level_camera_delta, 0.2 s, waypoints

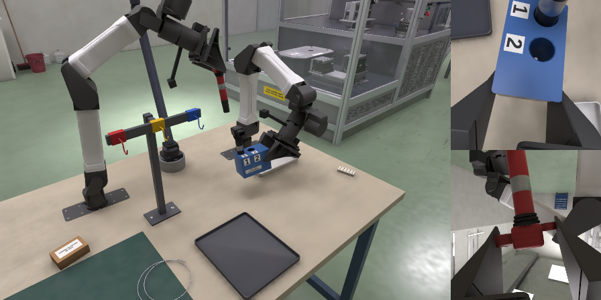R -24 249 896, 85 46 26, -40 24 88, 66. L 111 510 830, -54 76 -37, -38 17 91, 60. Camera 1493, 0 51 86, 100 1 0

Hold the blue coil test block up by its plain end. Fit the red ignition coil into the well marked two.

R500500500500500500490 L472501515497509496490
